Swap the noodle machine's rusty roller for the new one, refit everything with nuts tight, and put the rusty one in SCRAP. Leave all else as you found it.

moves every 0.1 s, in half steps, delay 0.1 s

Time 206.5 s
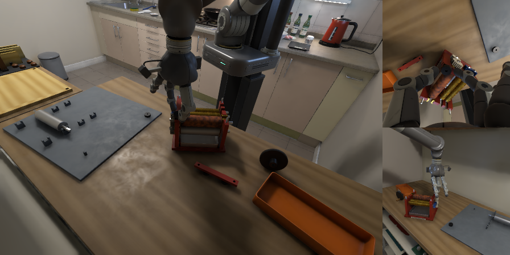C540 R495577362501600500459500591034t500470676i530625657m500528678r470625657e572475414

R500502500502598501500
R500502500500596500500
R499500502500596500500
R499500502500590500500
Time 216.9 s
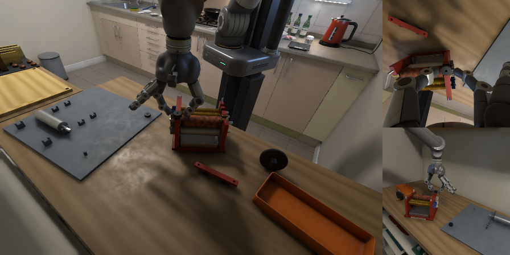C540 R494577362500600500403500525034t500470675i530625657m500527678r470625657e562465420

R499500502500596500500
R499500502502598501500e542542471
R500502500502598501500
R501502498500596500500
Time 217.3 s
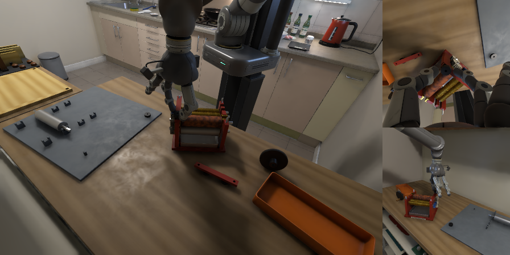C540 R494577363500600500447500585034t500470675i530625657m500527678r470625657e570473415

R500500500500596500500
R499500502500598500500
R500500500500596500500e530558472
R499502502500592500500
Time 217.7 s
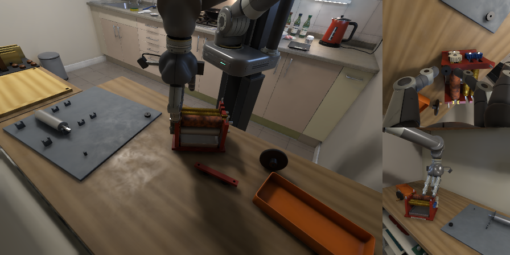C540 R495577362500600500521500598034t500470675i530625657m500527678r470625657e578484409

R500502500500586500500
R500502500500572500500
R499502502500552500500
R499500502500530500500
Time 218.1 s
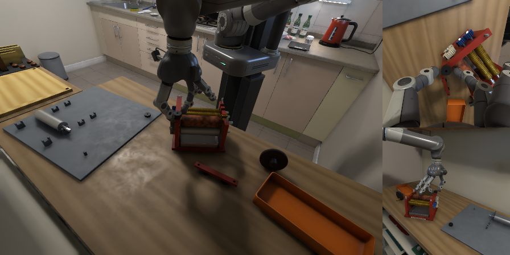C540 R495577362500600500576500565034t500470675i530625657m500527678r470625657e583496404

hold
hold
R500500500501500498500
hold
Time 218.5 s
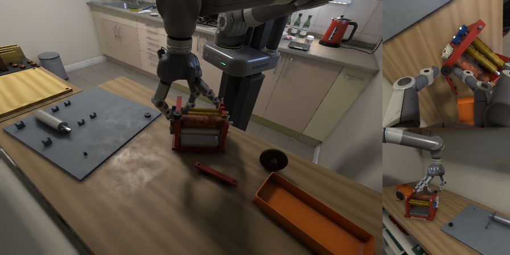C540 R495577362500600500584500554034t500470675i530625657m500527678r470625657e584498403

Rt500504500m500496500
hold
hold
Rt500504500m500496500
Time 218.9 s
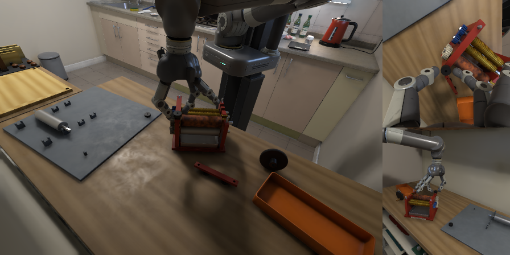C540 R495577362501600500584499554029t500472675i530625657m500525678r470625657e584498403

Rt500504501m500496501
hold
Rt500504500m500496500
Rt500501500m500499500
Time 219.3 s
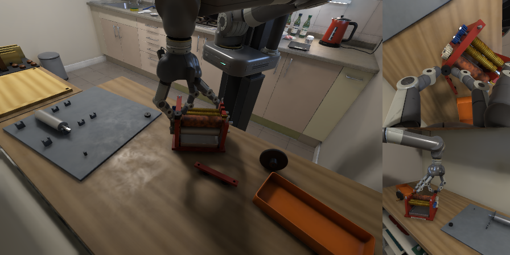C540 R495577362501600500584499554022t500476676i530625657m500521679r470625657e584498403

Rt500511496i500498502m500483493r500497502
Rt500521491i500494505m500468485r500494505
Rt500529486i500492507m500458476r500493506
Ri500492506r500492506
Ri500492506m500459477r500492506
